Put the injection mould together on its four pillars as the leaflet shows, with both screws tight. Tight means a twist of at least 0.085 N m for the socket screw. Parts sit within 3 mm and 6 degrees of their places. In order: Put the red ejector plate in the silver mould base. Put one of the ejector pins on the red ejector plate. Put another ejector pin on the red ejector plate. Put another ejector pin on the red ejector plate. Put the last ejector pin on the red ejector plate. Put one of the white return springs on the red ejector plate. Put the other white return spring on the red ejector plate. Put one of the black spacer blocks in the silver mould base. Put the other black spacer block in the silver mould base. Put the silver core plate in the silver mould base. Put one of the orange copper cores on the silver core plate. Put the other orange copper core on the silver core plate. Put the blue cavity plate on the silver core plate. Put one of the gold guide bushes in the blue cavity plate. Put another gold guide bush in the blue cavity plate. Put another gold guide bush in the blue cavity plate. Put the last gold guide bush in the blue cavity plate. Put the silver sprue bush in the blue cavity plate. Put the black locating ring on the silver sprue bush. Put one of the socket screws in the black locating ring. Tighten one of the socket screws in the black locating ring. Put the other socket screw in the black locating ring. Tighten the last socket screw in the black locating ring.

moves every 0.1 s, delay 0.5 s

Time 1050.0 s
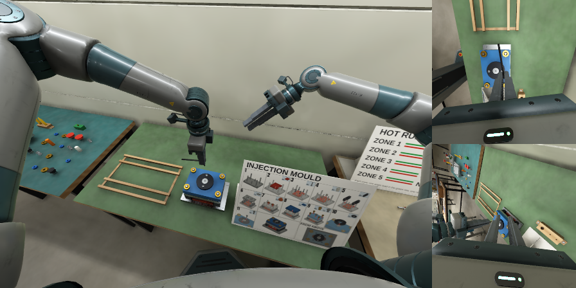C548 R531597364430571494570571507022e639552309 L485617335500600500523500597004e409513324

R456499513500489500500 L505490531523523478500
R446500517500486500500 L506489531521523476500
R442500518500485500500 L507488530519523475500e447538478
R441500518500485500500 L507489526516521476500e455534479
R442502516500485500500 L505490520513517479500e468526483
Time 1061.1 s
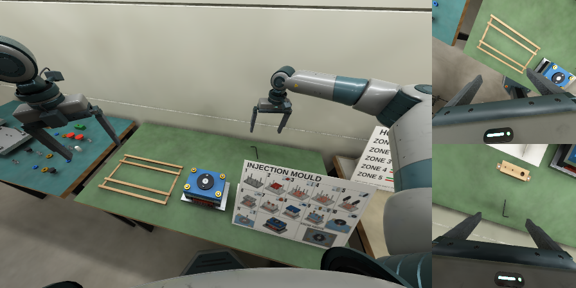C548 R562617384500600500400500505128e623545325 L400587325500600500590500543128e343515262

hold
hold
hold
hold
hold
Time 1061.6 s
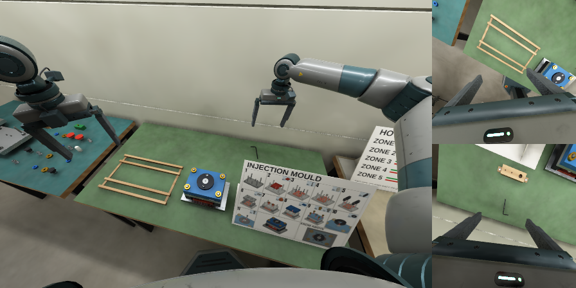C548 R562612384500600500400500505128e623543325 L400588325501600500590500543128e343515262

hold
hold
hold
hold
hold
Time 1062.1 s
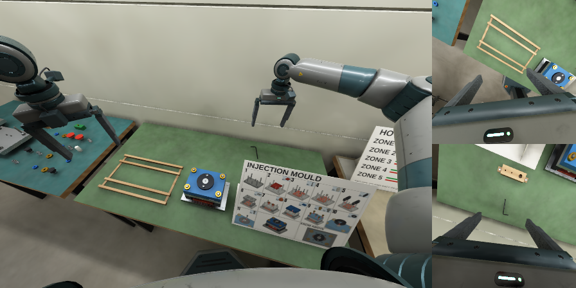C548 R562612384500600500400500505128e623543325 L400588325501600500590499543128e343515262

hold
hold
hold
hold
hold
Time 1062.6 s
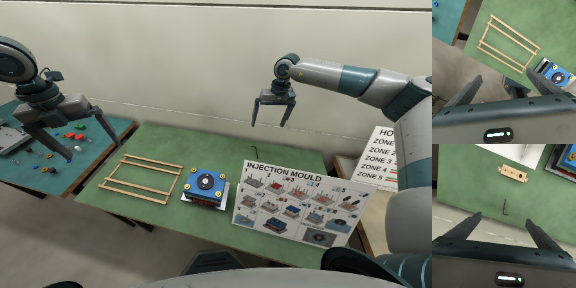C548 R562612384500600500400500505128e623543325 L400588325501600500590499543128e343515262

done
